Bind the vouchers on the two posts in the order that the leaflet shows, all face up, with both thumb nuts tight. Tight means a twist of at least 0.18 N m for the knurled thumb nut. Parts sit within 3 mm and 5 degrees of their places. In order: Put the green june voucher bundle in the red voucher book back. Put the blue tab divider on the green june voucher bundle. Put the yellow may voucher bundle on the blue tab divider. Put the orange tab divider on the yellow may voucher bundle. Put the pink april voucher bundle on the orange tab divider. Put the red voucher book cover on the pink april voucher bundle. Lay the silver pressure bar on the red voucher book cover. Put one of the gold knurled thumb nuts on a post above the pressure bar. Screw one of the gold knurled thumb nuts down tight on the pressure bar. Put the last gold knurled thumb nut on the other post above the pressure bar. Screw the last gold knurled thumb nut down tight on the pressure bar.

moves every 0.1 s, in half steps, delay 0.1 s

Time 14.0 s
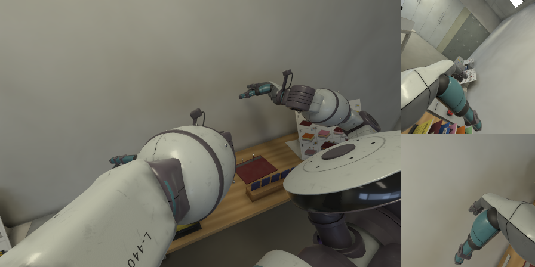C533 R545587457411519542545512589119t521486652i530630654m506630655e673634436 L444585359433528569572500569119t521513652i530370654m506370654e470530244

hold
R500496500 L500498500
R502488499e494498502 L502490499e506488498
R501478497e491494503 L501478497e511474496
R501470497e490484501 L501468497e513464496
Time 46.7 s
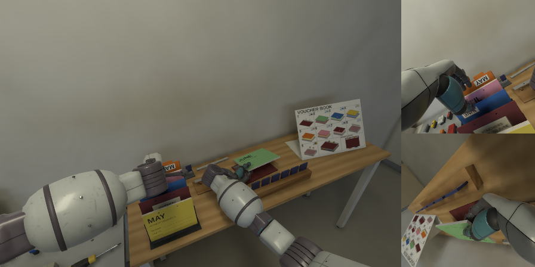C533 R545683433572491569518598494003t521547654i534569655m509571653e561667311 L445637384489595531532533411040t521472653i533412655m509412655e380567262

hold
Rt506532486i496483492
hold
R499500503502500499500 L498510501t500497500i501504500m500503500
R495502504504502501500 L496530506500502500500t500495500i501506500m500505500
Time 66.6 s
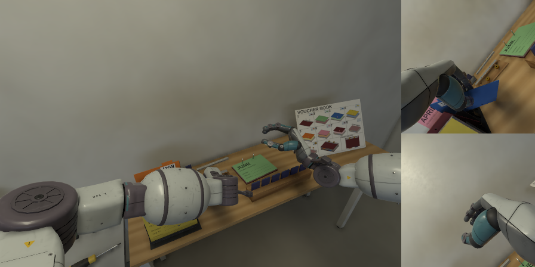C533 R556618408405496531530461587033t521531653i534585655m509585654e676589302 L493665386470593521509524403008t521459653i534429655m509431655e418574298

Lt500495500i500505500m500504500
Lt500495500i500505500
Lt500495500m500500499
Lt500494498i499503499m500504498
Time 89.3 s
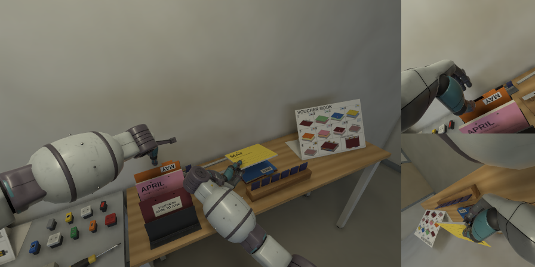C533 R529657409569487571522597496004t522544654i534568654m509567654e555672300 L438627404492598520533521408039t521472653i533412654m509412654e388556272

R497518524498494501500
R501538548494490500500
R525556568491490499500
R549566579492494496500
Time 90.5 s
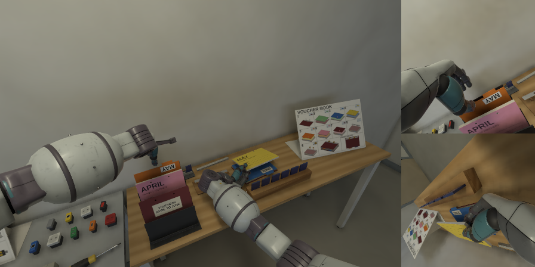C533 R541683431568485572528596493004t522544654i534568654m509567654e558668309 L438627403493598520533521408039t521472653i533412654m509412654e388556272

hold
Rt501532487
R498500501 L500502500t500499500m500501500
R497502503501500497500 L499518504t500495500i500504500m500504500
R493504504 L501536508499502498500
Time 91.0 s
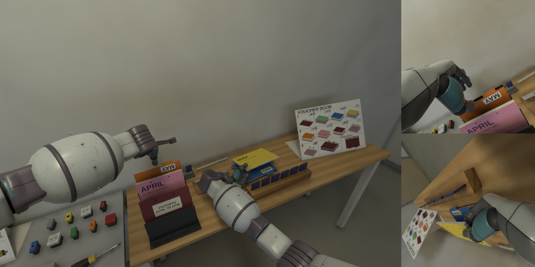C533 R541684432568485572528596493004t522544654i534568654m509568654e557668309 L438627404493598520533521408039t521472653i533412654m509413654e388557272

R493508504499502498500 L499546504t500496500i500504500m500504500
R493506504 L499544503t500496500i500504500m500504500
R494502502 L499538503i500504500m500504500e504518507
R496502501 L499536504t500497500i500504500m500504500e507516508
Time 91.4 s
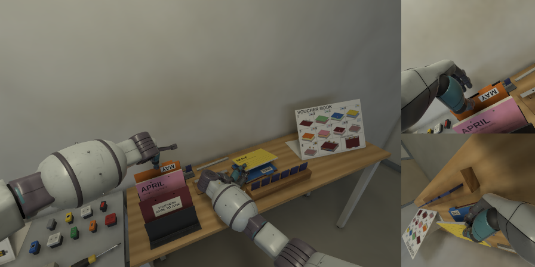C533 R540685432568485571529595492004t522544654i534568654m509568654e556667310 L438637405494598519532520408028t522466653i533417654m509418654e389562274

R498504501 L498532507t500496500i500504500m500504500e506518506
R499502498 L496532508i500504500m500504500e506516506
R501502497 L497528505492500496500t500496500i500504500m500504500e508508512
R502502499 L499520503483500493500t500496500i500504500m500504500
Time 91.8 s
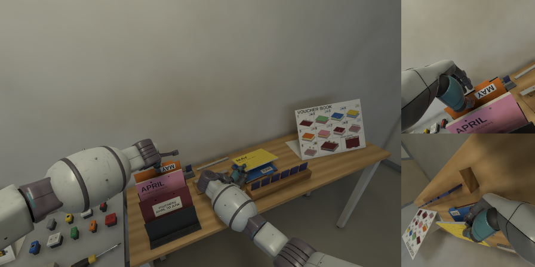C533 R540685432568485572529595493004t522544654i534568654m509568654e556667310 L437644406494598519532520407019t522462653i533422654m509423654e391565275

R503502501 L499512503479500494500t500496500i500504500m500504500
R504498505 L501506504479500494500t499496500i500504500m500504500
R501502504 L499508504480500492500t499496500i500504500m500504500
R497502505 L497506505481500494500t500496500i500504500m500504500
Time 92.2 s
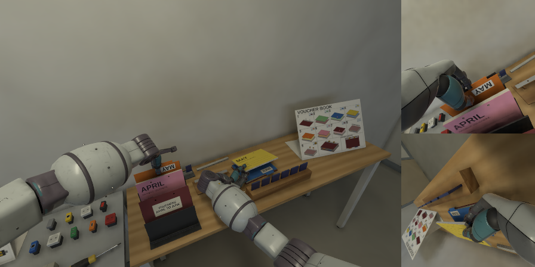C533 R540686432568485572529595493004t522544654i534568654m509567654e556667310 L437647406499600504533504406010t522457653i534427654m509428654e394565279

R497502503 L499502504488500496500t500496500i500504500m500504500
R498504501 Lt500496500i500505500m500504500
Lt500496500i500505500m500504500
R500500500 L499500498t500495500i500505500m500501500
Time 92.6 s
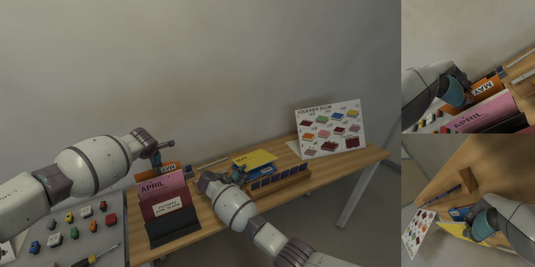C533 R540687432568485571529595493004t522544654i534568654m509567654e555667310 L437647406502600497533496406001t521453653i534432655m509432654e396565281

Lt501490497i499504499m500504498
Lt502479492i498508496m499509495
Lt504471486i497513493m499514492
hold
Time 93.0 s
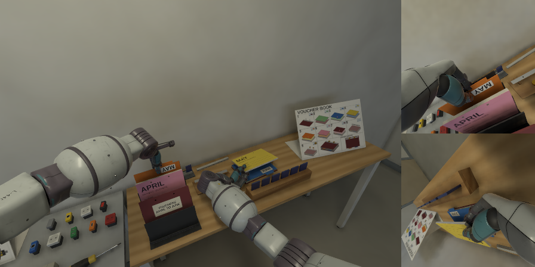C533 R540686432568485571529595493004t522544654i534568654m509567654e556667310 L437647406502600497533496406000t522451653i534433655m509433654e395565281

Rt500517495i498494498m500494498 Lt503472488i497515494m498515493
R500502500t500499500i500499500m500499500 L501496502
R501502502496500508500i500501500m500501500 L501494502
R501502502490502522500 L499490503498500501500e505488503
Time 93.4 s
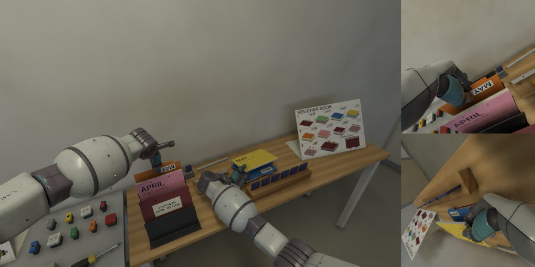C533 R540687432568486572528596492006t522542654i534569654m509568654e556667310 L437647406502600497533496406000t521451653i535435654m507434654e396565281

R501500502485502532500t499501500i500501500m500502500 L499484503497500499500e506484504
R503502503482502535500t499500500 L499476504497500499500
R505504503482502535500t499496499i500504499m500506499 L499468504495500497500
R503500503482502535500t499493499i500509500m500509500 L497450509493500498500
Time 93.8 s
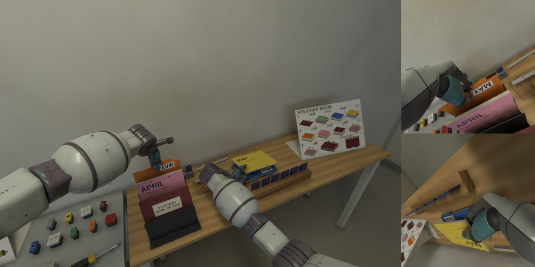C533 R540689433570510571505598481009t522541654i534571655m509570654e554667309 L437644407503600495533494406000t521451653i535435654m507434654e397562281

R506500504483504537500t500491499i500514499m500512500 L496434512491500497500
R507502502483504537500t500492500i500516500m500511501 L496424514488500496500e522466516
R505502503482502535500i499509500 L495412516486500496500e527460518
R503502503482502535500t500498500i499501501m500505501 L496400518485500494500e533462523
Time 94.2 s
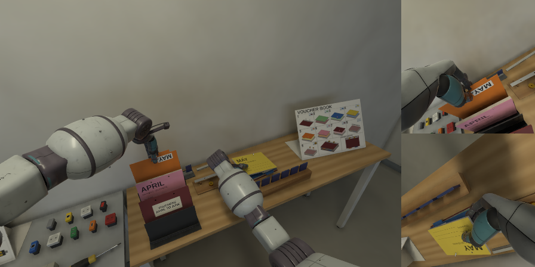C533 R541690433565538566478592468032t521532653i534587654m509581654e552665311 L436628409505599487533486407000t521451653i535435654m507434654e401555284

R501506496484502528500m500503500 L503416516489504499500e532466521
R490504489489502518500i500496500 L516436511496512508500e526466515
R480506479494502508500 L528456508502516512500e520472508
R472502471497500503500m500499500 L530462507504516513500
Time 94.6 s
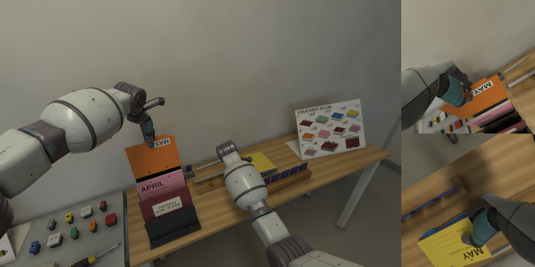C533 R540692431557556560462583460034t521531653i533585655m509585654e549664311 L438612412503598481528481406000t521451653i535435654m507434654e406548288

R476478478m500499500e482502489 L529462505507516515500
R493452492e485494505 L533472504507518515500
R516448518 L535478503507520515500
R542468543 L537480504505520515500
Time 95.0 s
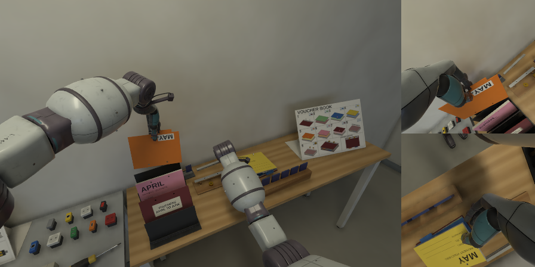C533 R536685428556557560461582459033t521531653i534584654m509585654e547663312 L444605413490599487517489402000t521451653i535435654m507434654e409543289

R547500548 L537482504506520517500
R538524538 L539484504506520517500
R521540518500500500500 L539486502505520515500e513478502
R511544507i500497500 L536486501507520515500
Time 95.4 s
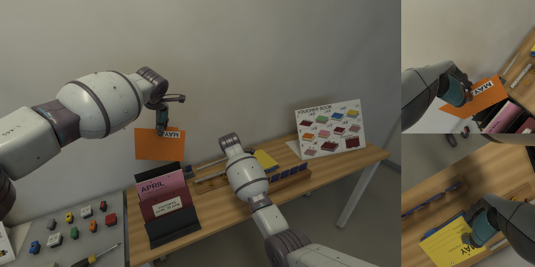C533 R544687436557557559461582458034t521531653i534586655m509585654e551660317 L452601414476597494502494400000t521451653i535435654m507434654e412539289

R496518499504498494500 L536484501507520515500
R485474492510494484500 L538488500505520515500
R477444487516488472500 L538488500505520515500
R470440478522482459500e508522472 L538488500507520515500
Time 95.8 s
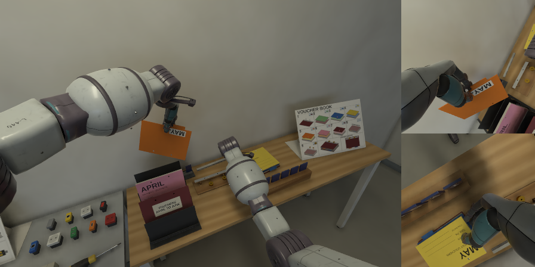C533 R543688436559552562466585461033t521531653i534585655m509585654e551662315 L458599415466594501489498401000t521451653i535435654m507434654e414537290

R469448470524480452500i500501500 L535490499507520515500
R470454468528480451500i500501500 L534490499505520515500
R473458471528480451500 L535492499506520517500
R477460470528478451500 L538494500508520516500e513482502
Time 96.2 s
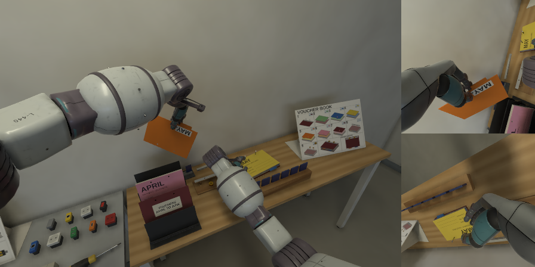C533 R536672430560515579505597478033t521531653i534584655m509585654e558668308 L467596415455588513473500404000t521451653i535435654m507434654e417533291

R477460470529478453500 L538492500507520515500t504471487i495514493m500514492e513482502
R479462467529476453500 L536490501505520515500e513486502
R479460467529474453500 L535494499505520515500e514488504
R479460467529474453500 L534496499507520515500
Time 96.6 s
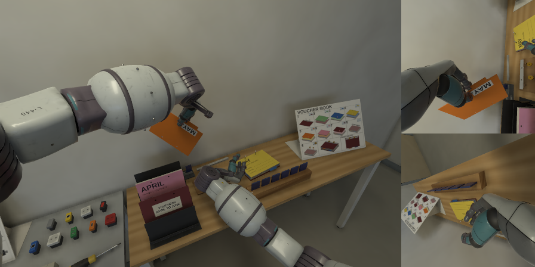C533 R530662424544479588541591502033t521531653i534585655m509585654e572672304 L475594416447581525458500409000t521451653i533434654m507435654e420530291

R479460467527474453500 L535496499507520515500
R478456465526472451500 L535494499506520517500
R477454463524472452500 L535496499506520517500
R477452463524472452500 L537498498507520515500
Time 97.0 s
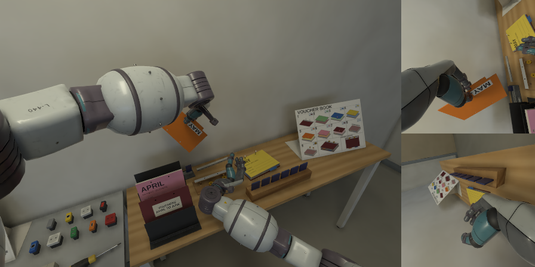C533 R524651416513452587566569528033t521531653i534585655m509585654e589671304 L482593416442573537445499417000t521450653i532434654m507435654e422528292

R472446461524470452500 L534498499507520515500
R470442459522470451500 L532500500505518515500e516488503
R465436459522472451500 L530504501504518513500
R461430458520474451500 L529506499504516513500
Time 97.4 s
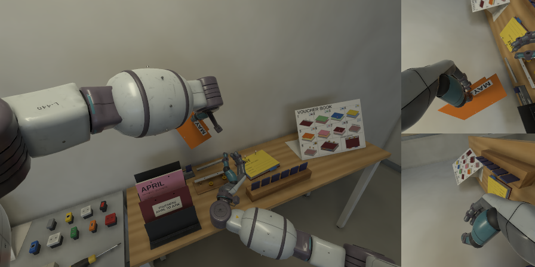C533 R517640408481441579576542550033t521531653i534585655m509584654e603667306 L488592417441565547435496424000t521450653i532434654m507435654e424527293

R460434467515478457500 L525512498504514511500
R463442483513484468500 L521510499506514511500
R471462495508490480500 L515508499504510507500
R485484499 L506506500
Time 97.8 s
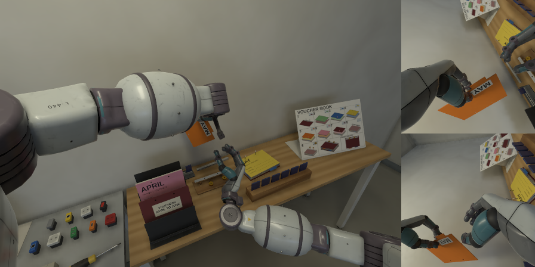C533 R508626401452443567575512565033t521531653i534585655m509585654e614659311 L494594417441558556427492432000t521450653i532434654m507435654e426527294

hold
hold
hold
hold
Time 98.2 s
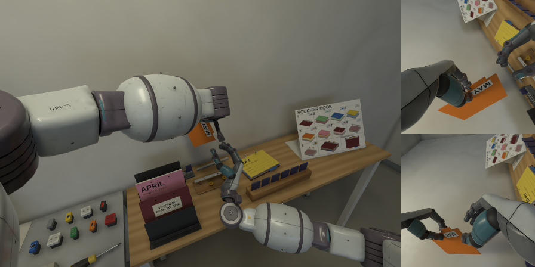C533 R506624400449444565574509566033t521531653i534585655m509585654e615658312 L495594417441557558426492433000t521450653i532434654m507435654e426527294

R491486511498488501500t500502500i500498500m500499500
R482474523496478501500t500505500i500495500m500495500 Lt503472488i498515494
R480470528496484501500i500495500
R478476524498494501500t500505500i500495500m500495500
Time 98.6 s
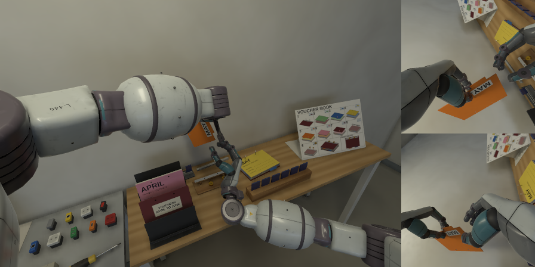C533 R504621403444444561569510572030t521533653i534583655m509583654e617655314 L495594417441557558426492433000t521450653i533434654m507435654e426527294

R479480520t500504500i500495500m500495500
R484486516t500504500i500495500m500495500
R491490511t500504500i500494500m500495500
R494492506t500504500i500494500m500495500
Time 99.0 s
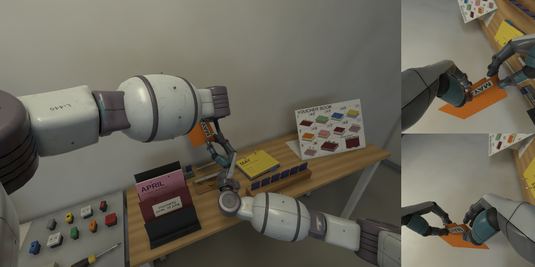C533 R499617408443444560567511574017t522539653i534576655m509576654e613654318 L495594417441557558426492433000t521451653i534435654m507434654e426527294

R497496503t500504500i500494500m500495500
Rt500504500i500494500m500495500
R498500501t500504500i500494500m500495500
Rt500505500i500495500m500495500
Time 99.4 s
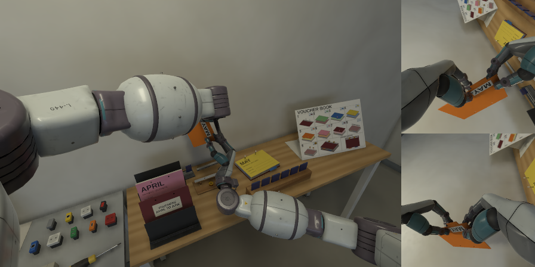C533 R499616408443444560567511574005t522543653i534568655m509570654e612654318 L495594417441557558426492433000t521451653i534435654m507434654e426527294

R500500500t500505500m500495500
Rt499500500m500499500
Rt501510496i498493497m499496497
Rt502521492i497488495m499492495
